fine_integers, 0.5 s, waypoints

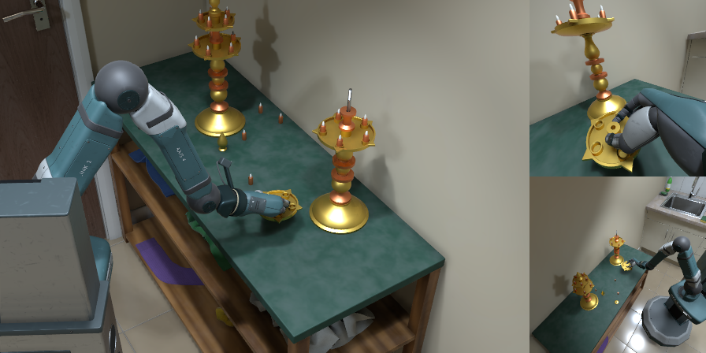R 300 -484 79, 71 -30 -64, -40 -92 -1, 8, tips 14 30 124, 17 63 125, 6 44 65. Base. Camera -988 -404 1253, 76 -3 -65, -4 -100 0
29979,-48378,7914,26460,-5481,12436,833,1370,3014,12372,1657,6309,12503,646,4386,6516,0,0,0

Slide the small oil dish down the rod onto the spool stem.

30354,-47575,20591,26524,-5246,12449,0,1870,4712,11875,1865,4587,11901,645,4436,6320,-1,-1,-2
